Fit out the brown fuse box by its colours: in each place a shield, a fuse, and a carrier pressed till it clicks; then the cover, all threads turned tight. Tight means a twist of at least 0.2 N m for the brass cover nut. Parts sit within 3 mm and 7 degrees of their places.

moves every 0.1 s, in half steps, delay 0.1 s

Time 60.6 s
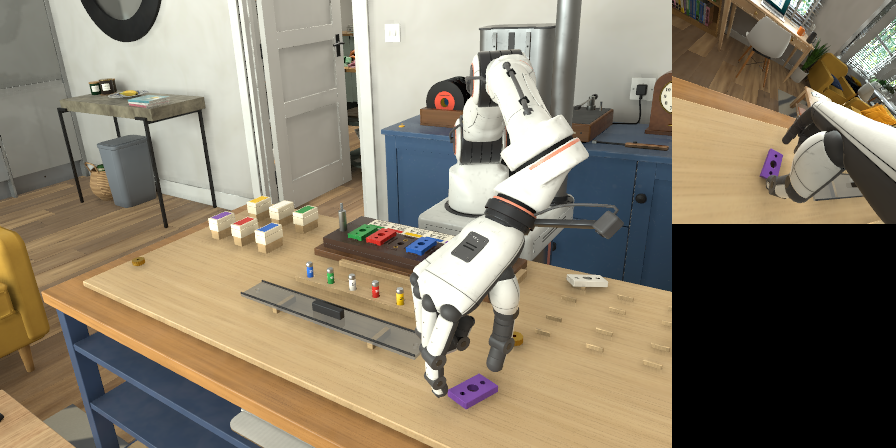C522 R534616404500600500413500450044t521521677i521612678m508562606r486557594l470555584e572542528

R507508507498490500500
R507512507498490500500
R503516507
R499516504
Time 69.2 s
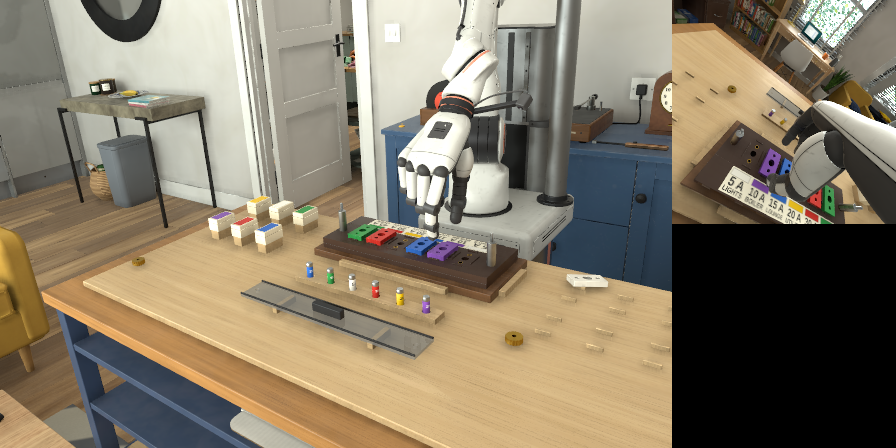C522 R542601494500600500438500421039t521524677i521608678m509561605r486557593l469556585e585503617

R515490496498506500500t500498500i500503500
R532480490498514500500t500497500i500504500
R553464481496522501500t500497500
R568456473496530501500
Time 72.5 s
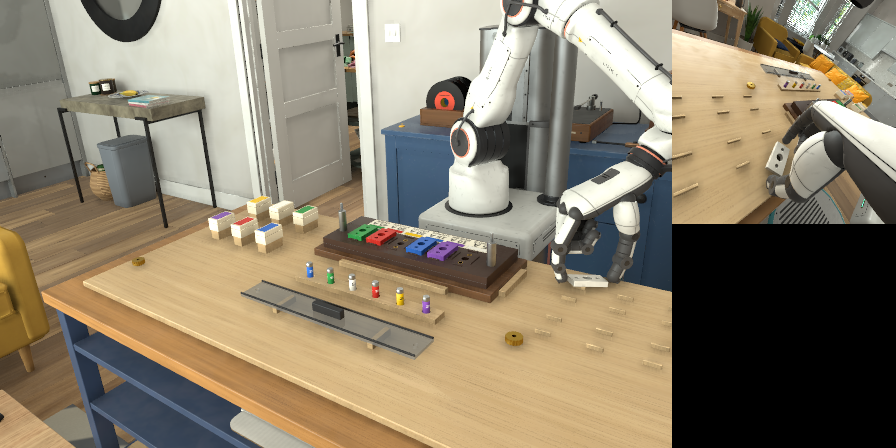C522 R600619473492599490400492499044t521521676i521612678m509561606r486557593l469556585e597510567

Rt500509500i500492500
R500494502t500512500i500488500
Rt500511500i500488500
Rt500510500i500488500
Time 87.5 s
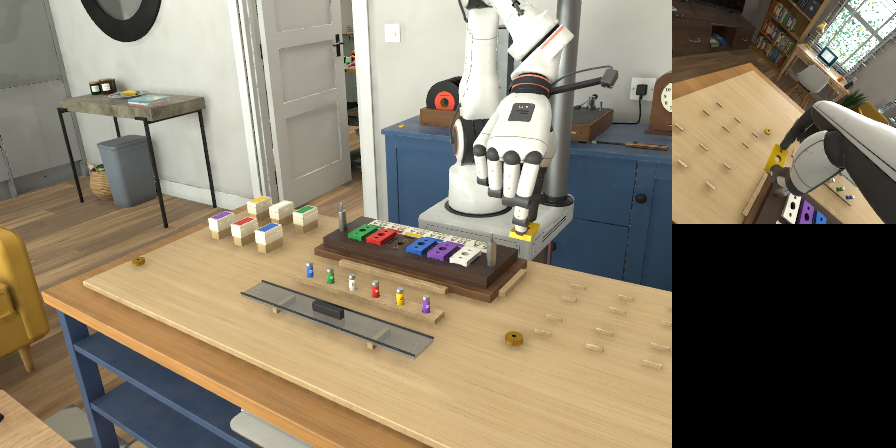C522 R563587471499600498449497414019t522540675i522596677m509563590r485561580l469560573e581501605

R421494574502508500500
R421508574502508502500
R421520572502508502500
R421528570500508502500
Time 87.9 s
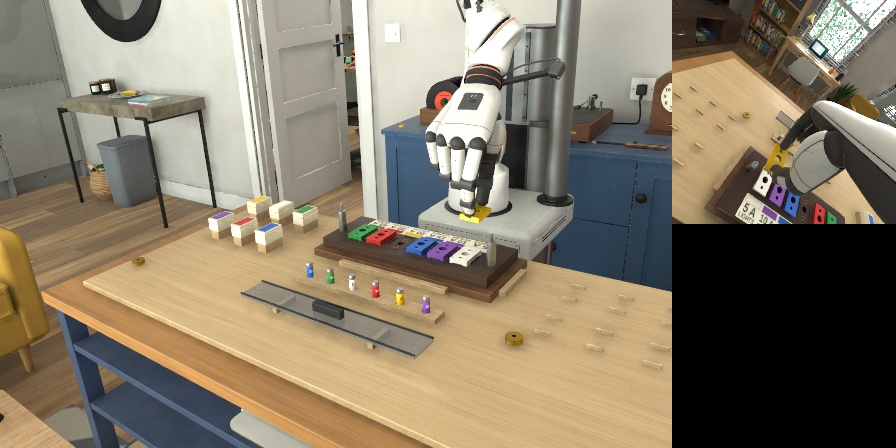C522 R546588487499600497444497417019t522540675i522596677m509563589r485561580l469560573e584503617

R421532570500508502500
R425532570502508502500
R425534570502508502500
R435540561502508502500
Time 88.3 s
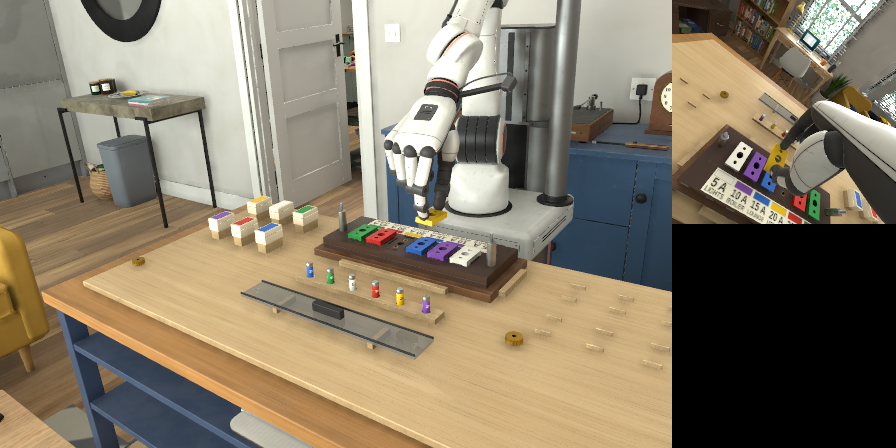C522 R532594500499600497440497420019t522540675i522596677m509563589r485561580l469560573e591504622

R447548549502506502500
R467546530
R486536512
R495520503
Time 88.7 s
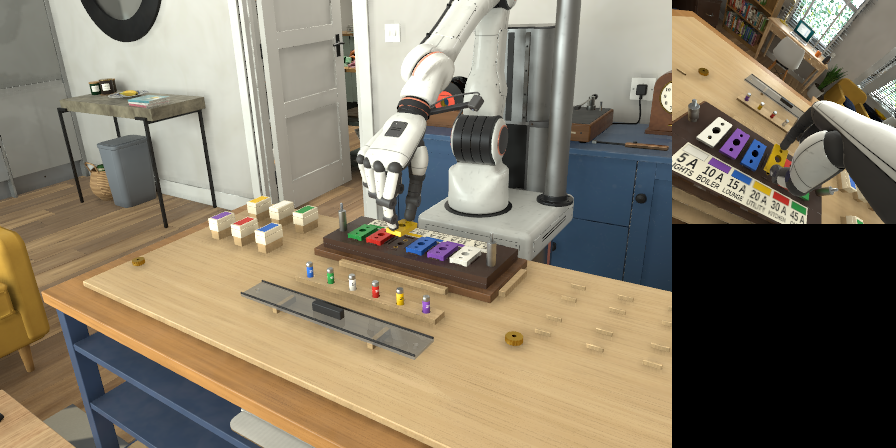C522 R523604508499600497437497422019t522540675i522596677m509563590r485561580l469560573e593504620

R498506502
hold
hold
hold
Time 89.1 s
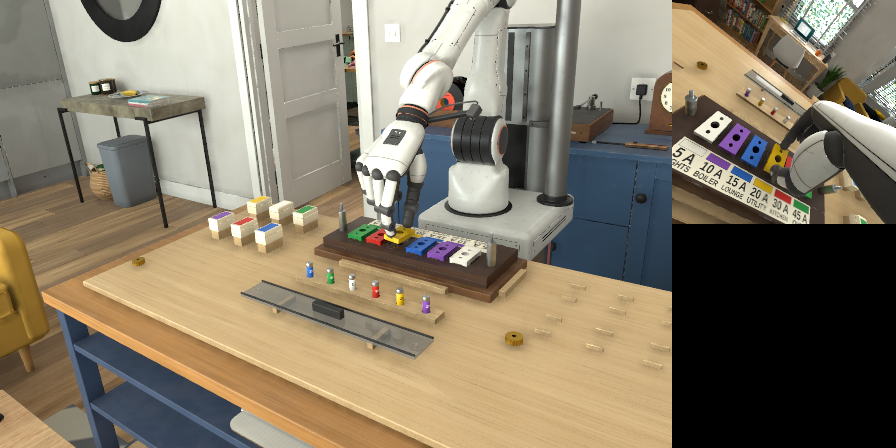C522 R522606509498600498437497422019t522540675i522596677m509563590r485561580l469560573e592504620

hold
R500500500
R500500498
hold
hold
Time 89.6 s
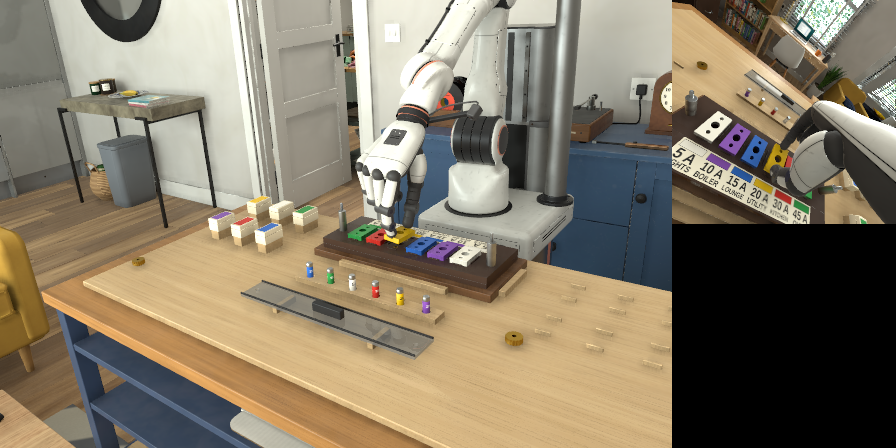C522 R522606508498600498437497422019t522540675i522596677m509563589r485561580l469560573e592504620

R500500502
hold
R500502502
R500508502498496500500
R500514502498494500500
R500516500500496500500
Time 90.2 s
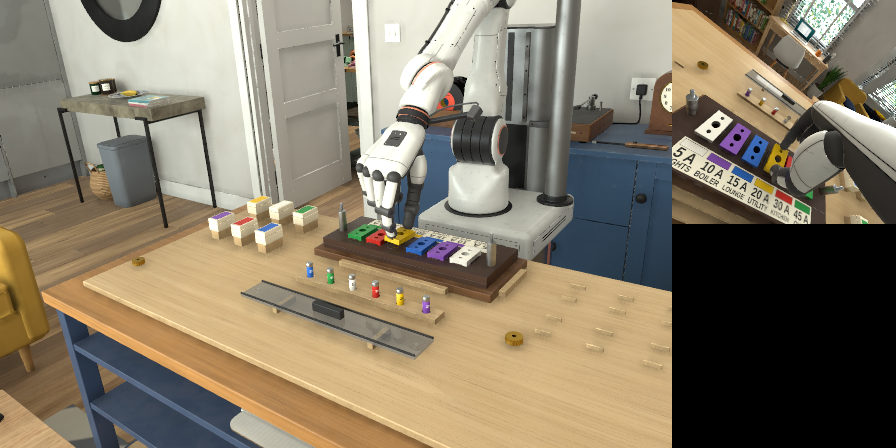C522 R522608509498600497439496421019t522540675i522596677m509563589r485561580l469560573e592504619

R502512500
R506506503
R510506503502500498500
R510504501505500497500
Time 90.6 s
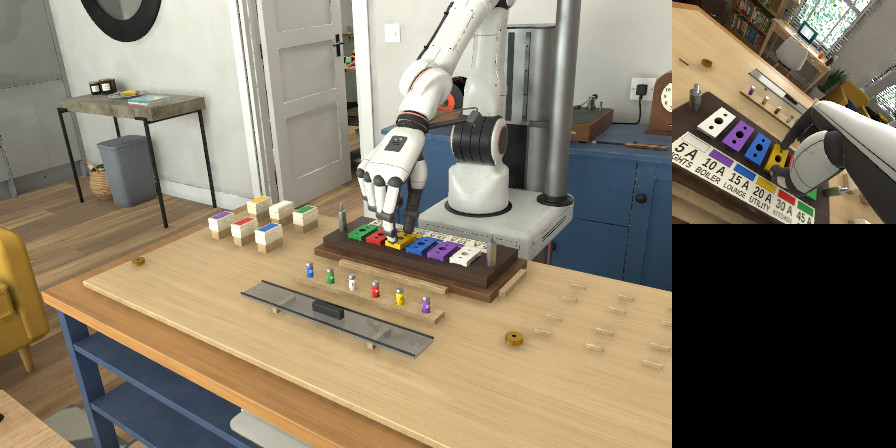C522 R523609509498600497440496420018t521540675i522596677m509563589r485561580l469560573e592504619

R510504501505500495500
hold
hold
hold
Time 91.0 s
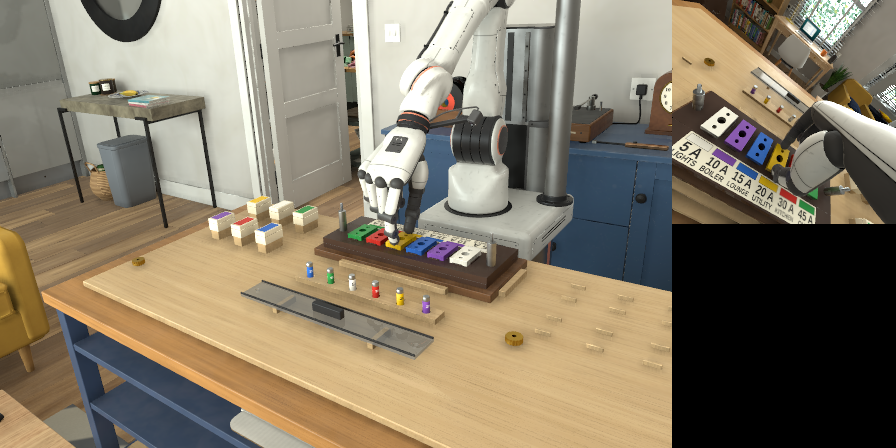C522 R524609508499600499440499420018t520542675i521598677m509563589r485561580l469560573e591503618

R504502503t503513497i503483496m500500501r500500501
R502502500t503501500i502494499m500499506r500499502l500500503
R502500500t501488502i500506501m500499508r500497509l502496507
R502498500502500498500t501483502i499511501m500498512r500498507l501496510
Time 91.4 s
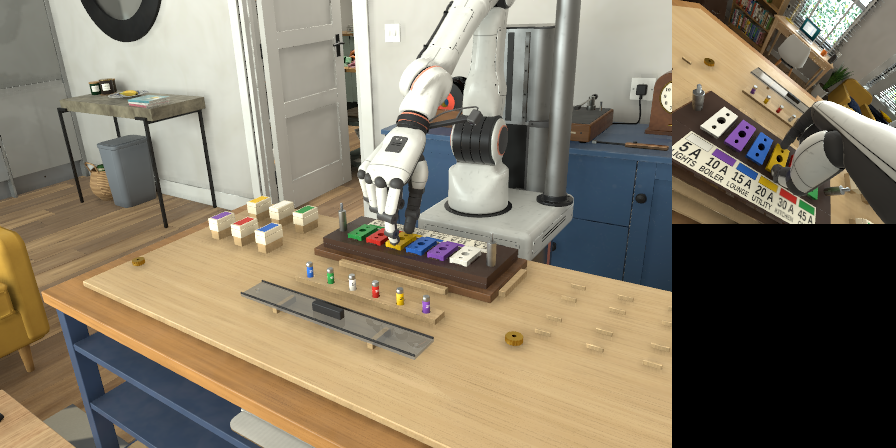C522 R524609508500600499440499420019t521539675i522598677m509562595r486559584l469558576e591503618

R502492500i499512501m499499510
R500488500i499508500r500500503l500500505
R500482502i500501500r500500503l501500502
R500476502r500500503
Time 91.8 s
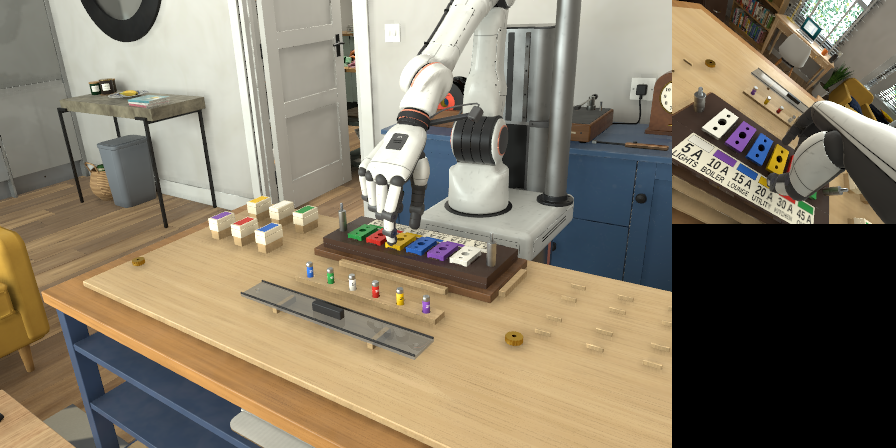C522 R524606508500600500440500420040t521525677i521610678m508561605r486558591l469555584e592504619

R498468500r500500503
R498466500
R500476502r500499502
hold
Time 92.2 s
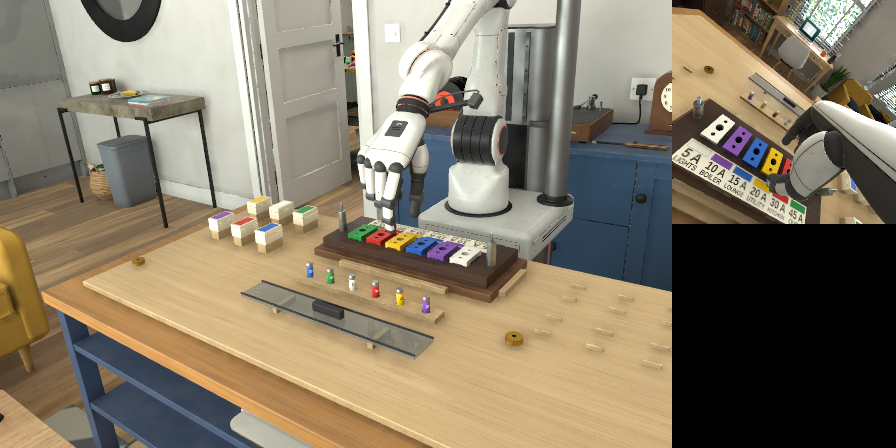C522 R524601508500600500440500420040t521524677i521609678m508561605r486558593l470555585e593504621

hold
hold
Rt500499500i500501500
Rt500491502i500511502
Rt500477501i500525501
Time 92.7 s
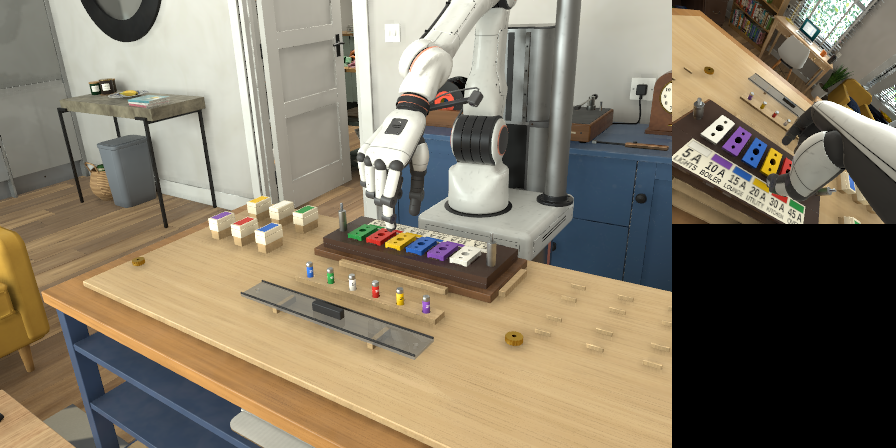C522 R524601509500600500440500420044t521521678i521613679m508561605r486557594l470555585e593504621

Rt500469499i500528499
Rt501471497i501526496
hold
Rt500493498
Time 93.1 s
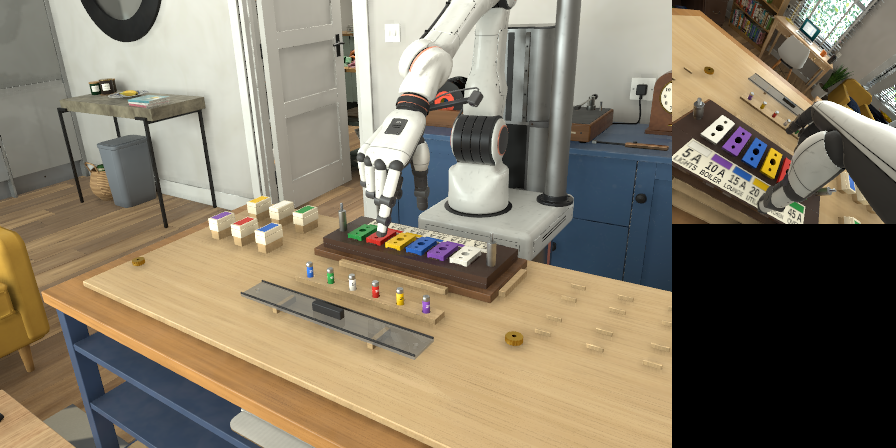C522 R524601508500600500440500420097t522486676i522647677m508561605r486557594l470555585e593504621

hold
hold
hold
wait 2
R490500488t500510502i499490502
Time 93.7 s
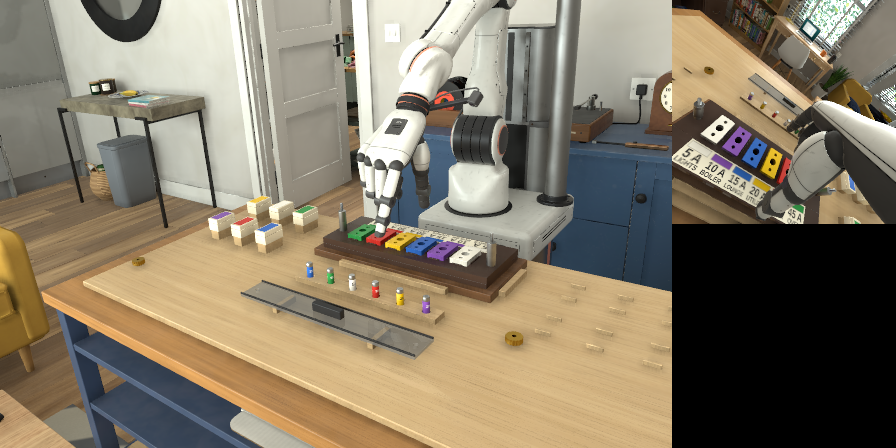C522 R524601509500600500440500420099t521485675i522649676m508561605r486557594l470555585e593504621

R475500474t500516502i499484502
R458502458500502500500t500516501i500484501
R445504446t500511500i500489500
R436504436t500511500i500489500
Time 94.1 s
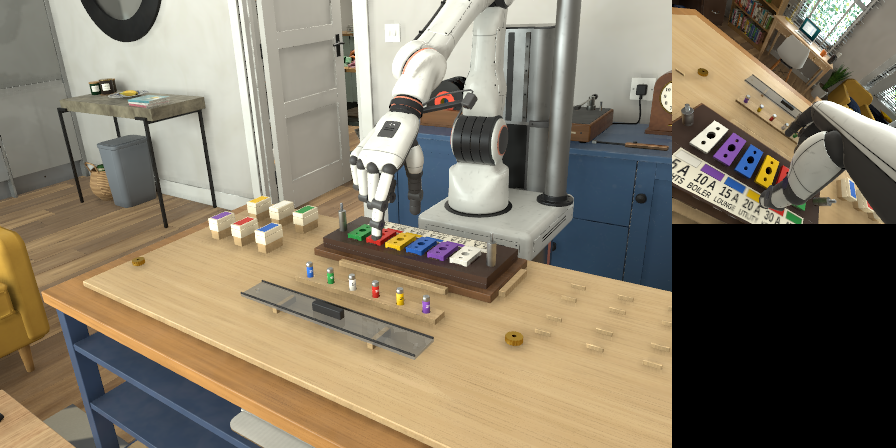C522 R517601501500600500439501421073t522502677i521630678m508561605r486557594l470555585e586502610

R431504430t500513500i500489500
R432508428498502502500t500512500i500489500
R435516432498504502500t500509499i500489494
R447534448t500508495i500488488
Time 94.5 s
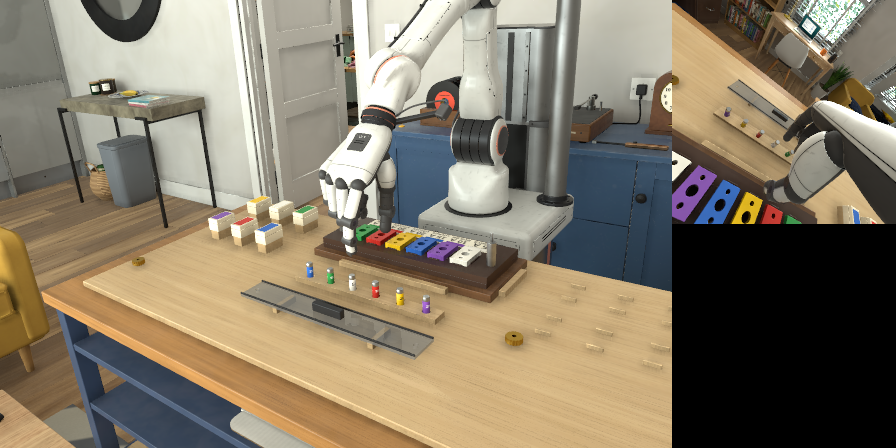C522 R503603486501600501439502421051t521516677i521616678m508561605r486557594l470555585e573502592

R463552464t500509488i502488480
R482548483t501509483i502489485
R496534497t500503491i502492492
R502516502t501505490i501497498
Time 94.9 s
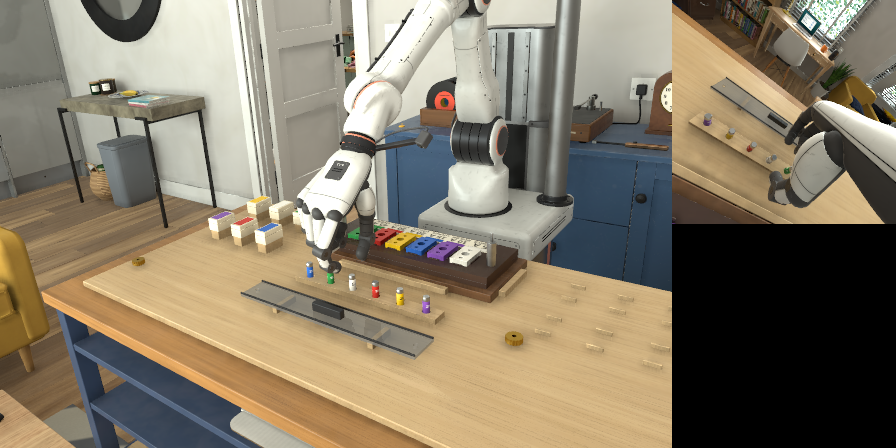C522 R496613479501600501438501422029t522529661i524598657m508561605r486557594l470555585e567504584

Rt501505494i500497500
R500498502
Rt500503499i500497500
Rt500502500
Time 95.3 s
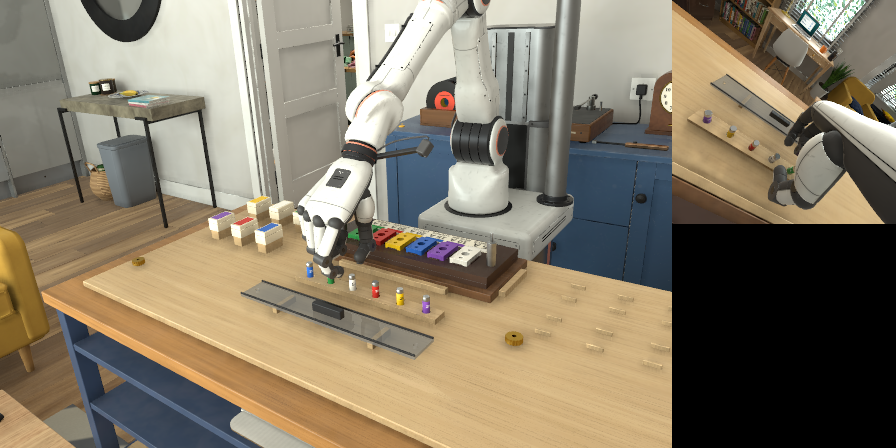C522 R496614479500600500438500422022t523534655i524595657m508561605r486557594l470555585e567504584

hold
Rt501503500
Rt501505499i501496499m500501499r500500499l500500499
Rt501502500i500499500m500501501r500500501l501500500
Rt500503499i500497499m501500500r500500499
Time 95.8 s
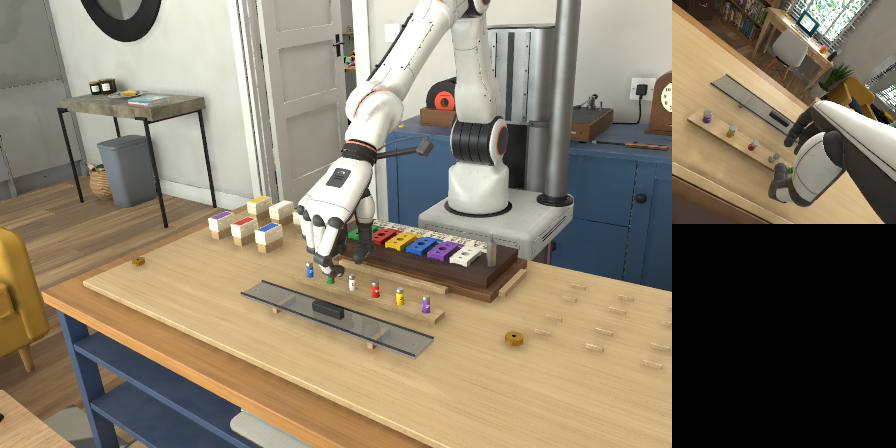C522 R496614479500600500438500422017t524538655i525593656m508562604r486557593l470555584e567504584

Rt501507497i501492497m500500497r500501497l500501497
Rt500503500i500499500m500500501r500501500l500500501
Rt500501500i500499500m500500501r500500501l500500501
Rt500499502i500503502m500500503
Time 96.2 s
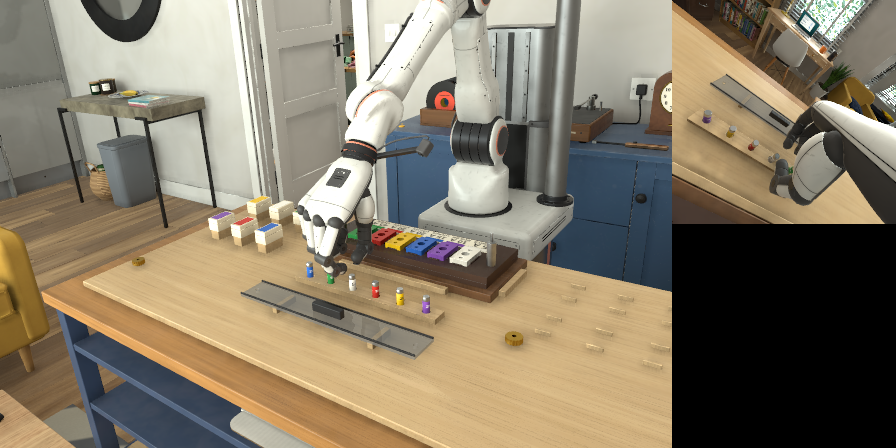C522 R496614479500600500438500422012t524543654i525590656m509561605r486558593l470555584e567504584

Rt500499501i500501501
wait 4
R502498502
hold
hold
hold
R504510501
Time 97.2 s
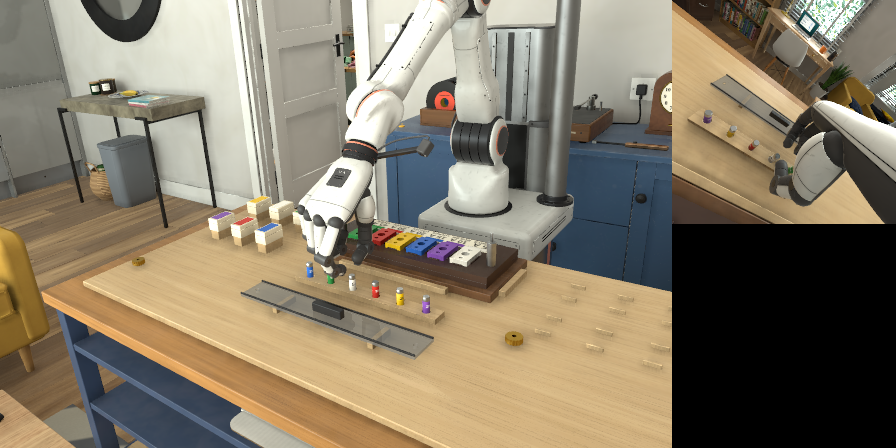C522 R496614479500600500438500422013t524542655i525591657m509561606r486557593l470556584e567504584

R506522499
R506526499
R502522500
R502512502
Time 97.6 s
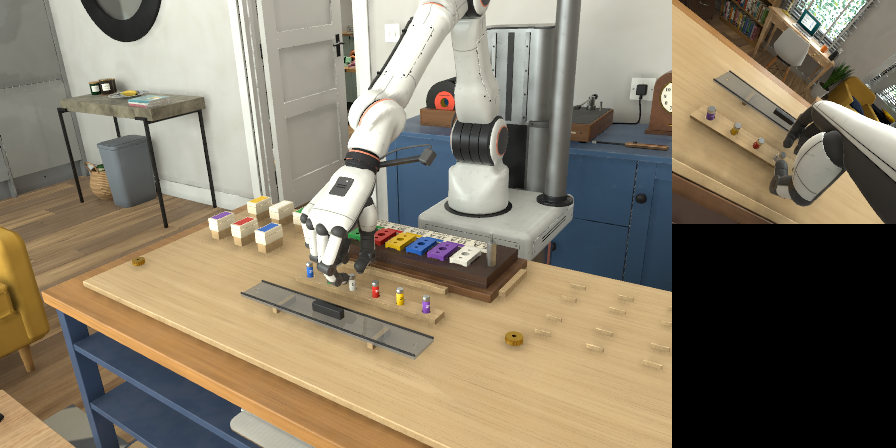C522 R497619479500600500438500422013t524542655i525591657m509561606r486557593l470556584e566505582

hold
hold
R500498502t500503500i500497500
Rt500506500i500495500
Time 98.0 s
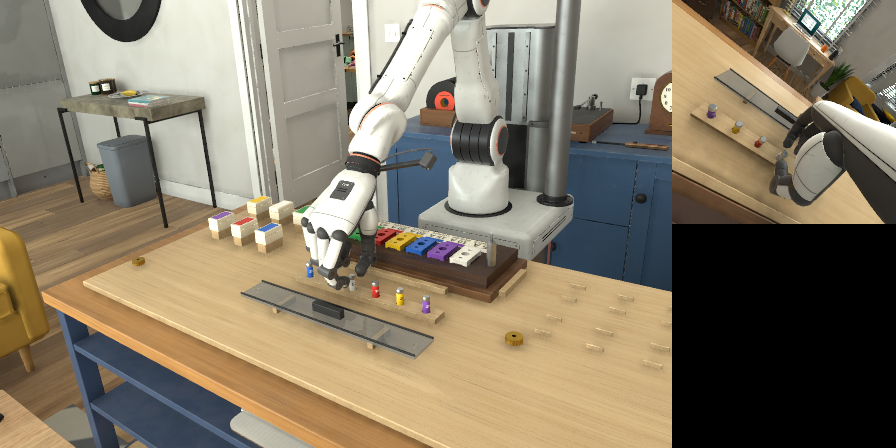C522 R497620479500600500438500422012t524542655i525591657m509561606r486557593l470556584e566505582

Rt500505500i500495500
Rt500503500i501495500
Rt500502500i501495500
Rt500502500i501494500
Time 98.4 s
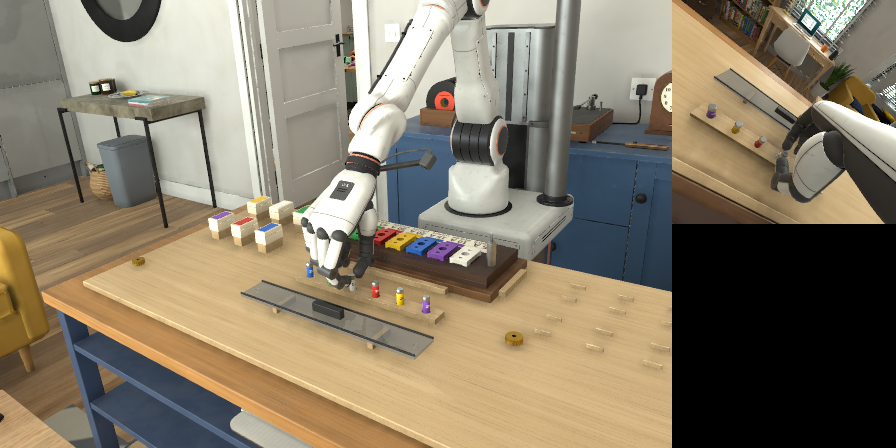C522 R497620479500600500438500422004t524548655i526584657m509561606r486557593l470556584e566505582

Rt500503500i500494500
Rt500504500i500494500
Rt500500499i500499499
Rt501502498i501496497m500501498r500500499l500500499
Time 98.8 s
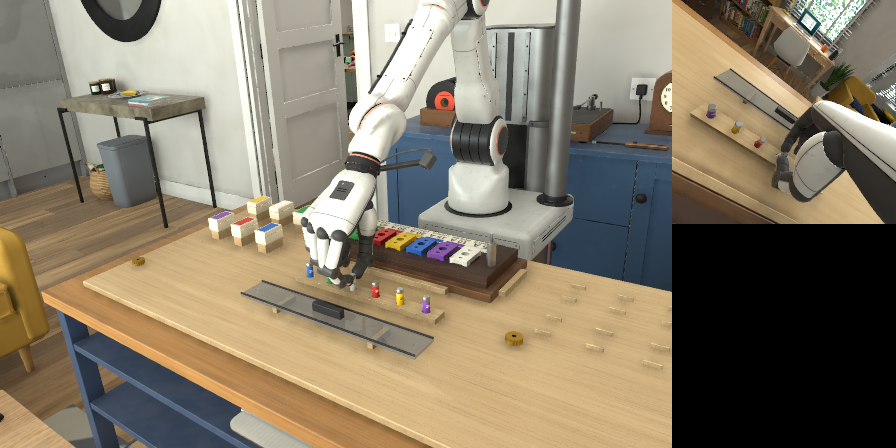C522 R497620479500600500438500422000t524549655i526580658m509561606r486557593l470556584e566505582

Rt501506496i502493495m500499495r500500496l501500496
Rt501508496i502492495m500499495l501501496
Ri501493497m500500495r500500496l501501496
Rt501508497i501492496m500500495r500500496l501501496
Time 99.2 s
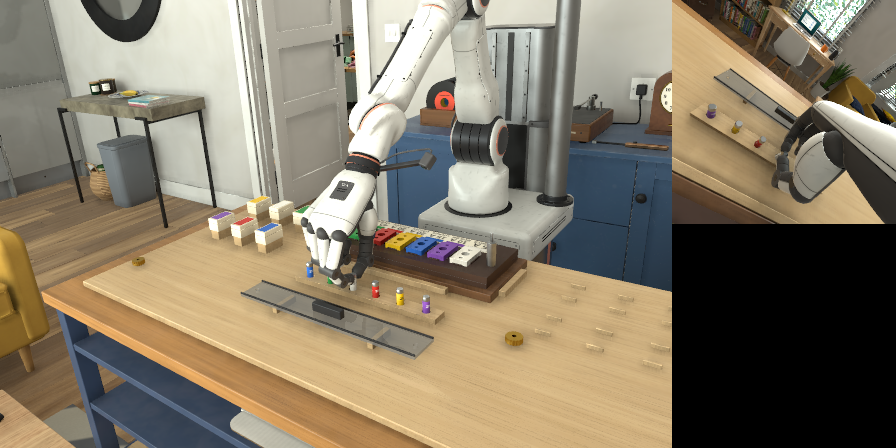C522 R497620479500600500438500422000t525550653i527579656m509561600r486557589l470556580e566505582

Rm500500496r500501496
Rm500500496r500501496l500501497
Rm500500496r500501496l500501497
Rt501510496i502489495m500501496r499501496l500501497
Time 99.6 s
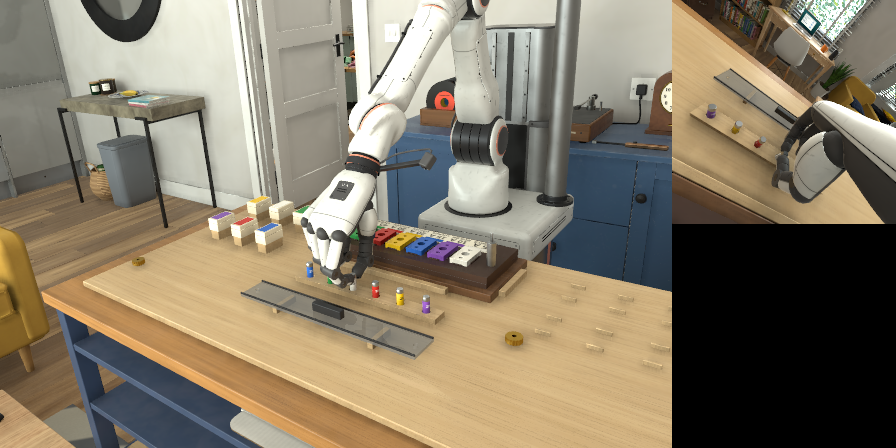C522 R497620479500600500438500422000t525551654i526579656m509561593r486558583l470558575e566505582

R501494504t502519491i503482489r499502498l500501498
R501488504t504525487i505475485m500502498r499502498
R502482502i504475484m500502498l500501499
R502476502t504525487i504473483r500502498
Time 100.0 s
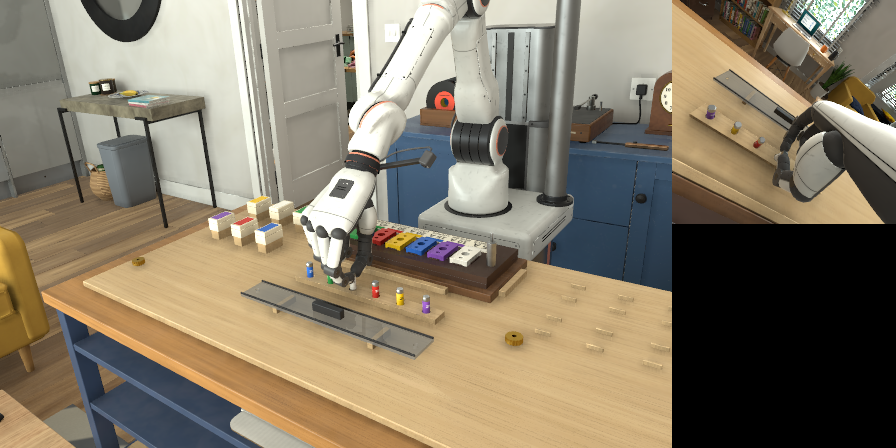C522 R497618479500600500438500422000t524552653i526580657m509563591r485560581l469559574e566505582

R502468502i506473482l500500499
R506460503m500500499
R531456508
R561456513
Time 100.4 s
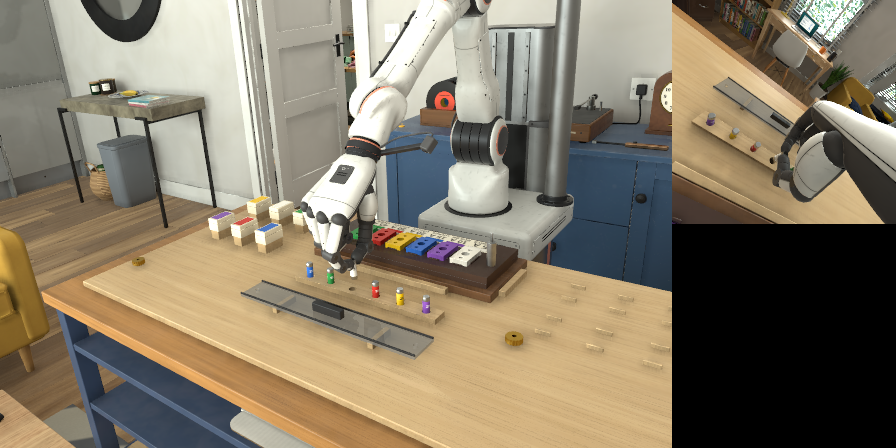C522 R500610479500600500438500422000t524552654i526579657m509564589r486561580l469559573e570503587

R587462516500500502500
R600470518
R606472519498498500500
R604474519498498500500
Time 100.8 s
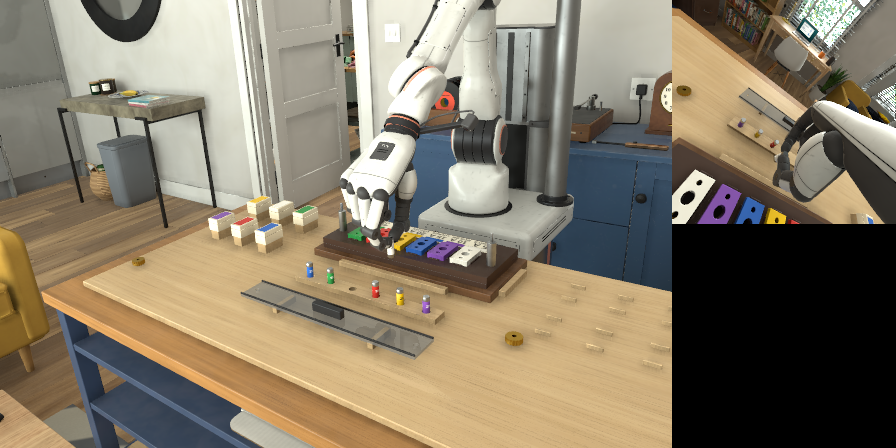C522 R520603483498600498438498422000t524552654i526579657m509564589r486561580l469559573e580501600

R604482519
R604490519500500498500
R598500518500500498500
R585510516500498498500
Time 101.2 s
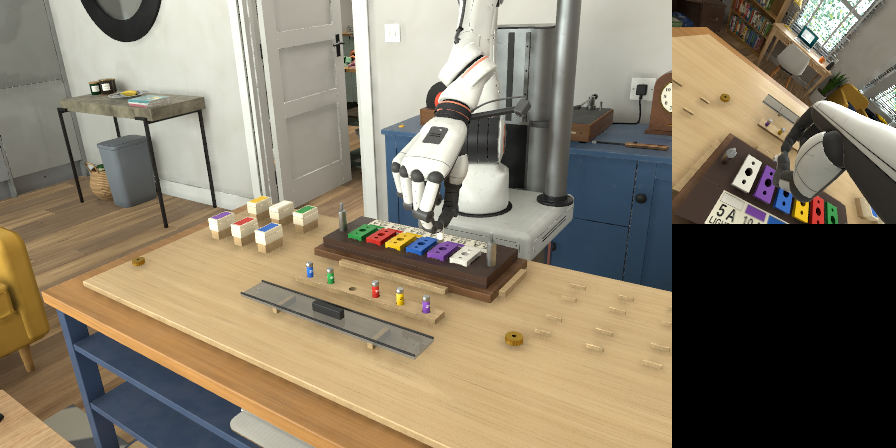C522 R542601487497600497438496422000t524552654i526579657m509564589r486561580l469559573e583502612

R551524509
R518530503
R502522500
R500508502500500498500
